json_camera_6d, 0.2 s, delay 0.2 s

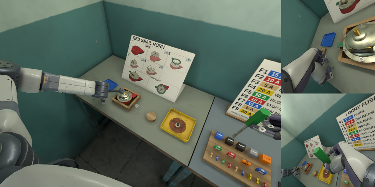R 374 95 433, -83 -13 54, 48 -65 59, 11, tips 16 28 124, 16 64 125, 7 45 63, -10 43 56, -22 42 51. L -228 40 808, -21 68 70, 20 73 -65, 5, tips 18 -33 106, 18 -62 108, 7 -43 74, -10 -40 66, -21 -39 60. Base. Head 24 48. Camera 646, 0 -67 -74
{"right": {"position": [0.374, 0.095, 0.433], "rotation": [-0.270, -0.749, -0.605, 0.481, -0.649, 0.589], "gripper": 0.011, "thumb": [0.016, 0.028, 0.124], "index": [0.016, 0.064, 0.125], "middle": [0.007, 0.045, 0.063], "ring": [-0.010, 0.043, 0.056], "little": [-0.022, 0.042, 0.051]}, "left": {"position": [-0.228, 0.040, 0.808], "rotation": [0.957, -0.005, 0.290, 0.201, 0.731, -0.652], "gripper": 0.005, "thumb": [0.018, -0.033, 0.106], "index": [0.018, -0.062, 0.108], "middle": [0.007, -0.043, 0.074], "ring": [-0.010, -0.040, 0.066], "little": [-0.021, -0.039, 0.060]}, "base": [0.000, 0.000, 0.000], "head": [0.420, 0.838]}

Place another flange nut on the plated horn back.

{"right": {"position": [0.374, 0.095, 0.432], "rotation": [-0.270, -0.749, -0.605, 0.481, -0.649, 0.589], "gripper": 0.000, "thumb": [0.017, 0.040, 0.121], "index": [0.017, 0.052, 0.122], "middle": [0.007, 0.045, 0.063], "ring": [-0.010, 0.043, 0.056], "little": [-0.022, 0.042, 0.050]}, "left": {"position": [-0.227, 0.044, 0.809], "rotation": [0.972, 0.070, 0.224, 0.101, 0.737, -0.668], "gripper": 0.005, "thumb": [0.017, -0.033, 0.106], "index": [0.018, -0.062, 0.108], "middle": [0.007, -0.043, 0.074], "ring": [-0.010, -0.040, 0.065], "little": [-0.021, -0.039, 0.060]}, "base": [0.000, 0.000, 0.000], "head": [0.418, 0.837]}
